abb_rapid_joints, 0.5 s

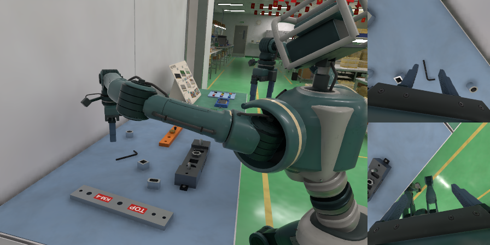R joints 128 50 -92 121 -54 101 -106, 317 -178 227, 0 0 -100, 0 -100 0, 110. L joints 109 46 -110 65 -75 90 -97, 561 370 95, -1 0 -100, 91 -40 -1, 51. Torso joints 260. Base. Camera -253 743 458, 71 -62 -33, -65 -76 5
T_ROB_R: MoveAbsJ [128.4,50.2,-91.7,120.6,-54.3,100.8,-106.5], vmax, fine, tool0;
T_ROB_R: g_MoveTo 110.0;
T_ROB_L: MoveAbsJ [108.5,45.8,-110.3,64.9,-75.3,89.8,-97.2], vmax, fine, tool0;
T_ROB_L: g_MoveTo 51.2;
Set_torso [259.8];
Set_base [0.0,0.0,0.0];

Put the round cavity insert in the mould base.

T_ROB_L: MoveAbsJ [104.3,38.6,-109.2,43.6,-75.3,91.4,-116.2], vmax, fine, tool0;
T_ROB_L: g_MoveTo 54.2;
Set_base [0.0,-0.2,0.0];
